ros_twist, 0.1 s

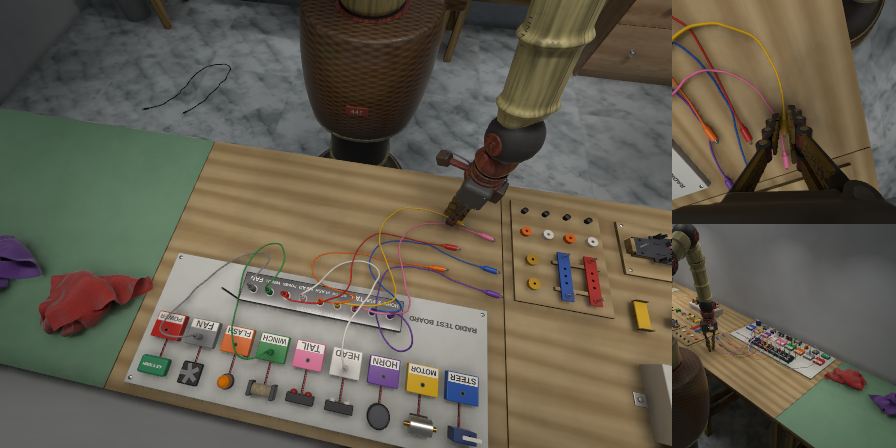R 451 274 24, 0 0 -100, -93 36 0, 11. Base. Camera 817 69 680, -41 -9 -91, -18 98 -1

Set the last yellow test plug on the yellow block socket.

twist: {linear: {x: 0.086, y: -0.015, z: 0.141}, angular: {x: -0.20, y: 0.10, z: 0.09}}
gripper: {position: 0.000}
cmd_vel: {linear: {x: 0.000, y: 0.000}, angular: {z: 0.00}}
